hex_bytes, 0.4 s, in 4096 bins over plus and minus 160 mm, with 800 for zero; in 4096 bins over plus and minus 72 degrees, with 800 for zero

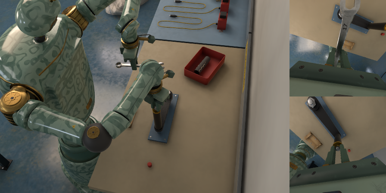R -52 920 665, 0 100 0, 79 0 -62, 16. L -135 867 853, 0 100 0, -16 0 -99, 17. Base. Camera 1955, -8 78 61, 99 11 0

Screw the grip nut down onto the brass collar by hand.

8068037FE8008007E6B7E800800800800800800FFF800800800
